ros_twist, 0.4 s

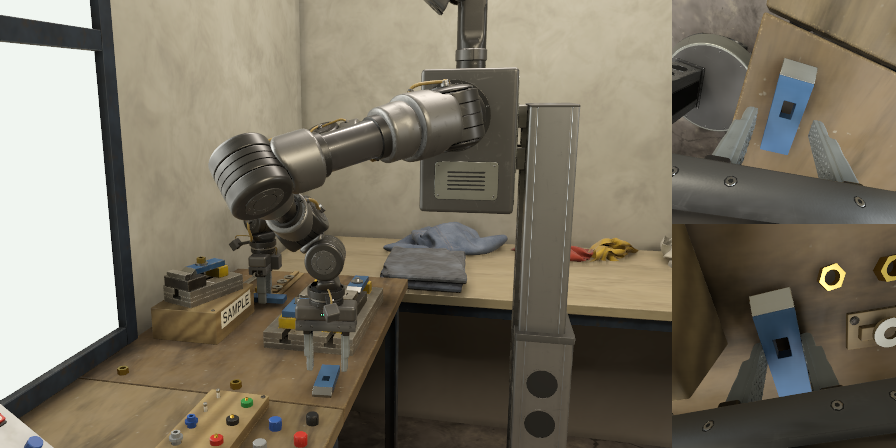R 567 -100 24, 0 -1 -100, 6 -100 1, 36. L 288 304 41, 0 -1 -100, 99 15 0, 54. Base. Camera -6 1362 542, 24 -95 -21, -97 -25 -1

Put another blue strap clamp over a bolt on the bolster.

right_twist: {linear: {x: -0.001, y: 0.000, z: 0.029}, angular: {x: 0.00, y: 0.00, z: 0.00}}
right_gripper: {position: 0.000}
left_twist: {linear: {x: 0.000, y: 0.000, z: 0.000}, angular: {x: 0.00, y: 0.00, z: 0.00}}
left_gripper: {position: 0.054}
cmd_vel: {linear: {x: 0.000, y: 0.000}, angular: {z: 0.000}}
